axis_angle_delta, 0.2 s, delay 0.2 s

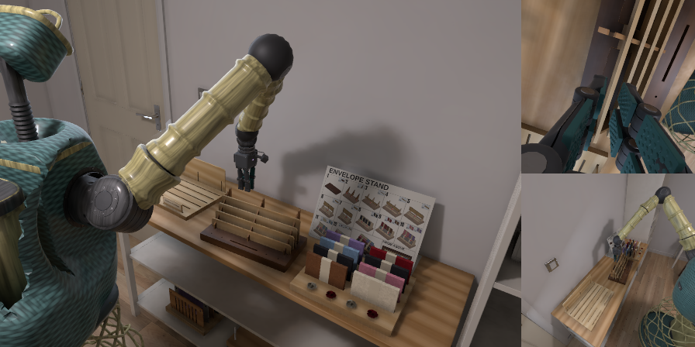R 675 -321 998, 0 0 -100, -98 18 0, 16. Base. Camera -594 -806 1744, 84 28 -45, 33 -94 3

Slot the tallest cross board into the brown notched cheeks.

position: 5.8 7.7 0.5; rotation: 0.03 0.36 -0.93 1.4; gripper: 1.9
base: 0.0 0.0 0.0
